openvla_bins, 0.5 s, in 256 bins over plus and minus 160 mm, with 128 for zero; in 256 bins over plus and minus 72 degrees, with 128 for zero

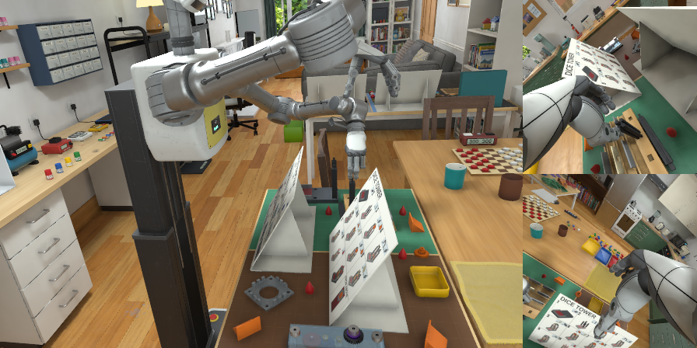R 294 -223 1041, 8 91 40, 98 -1 -18, 104, tips 9 -10 133, 25 112 135, 7 113 135, -11 113 131. L 328 -4 1377, 9 91 41, 12 -41 90, 35, tips 14 -25 134, 25 -77 135, 7 -77 135, -11 -43 71. Base. Camera 769, -8 -91 -40

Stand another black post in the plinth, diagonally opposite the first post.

128 128 128 128 128 128 255 128 128 128 128 128 128 128 128 128 128 128 128 131 145 137 128 125 127 87 128 128 128 128 128 128 128 128 128 128 128 128 128 128 128
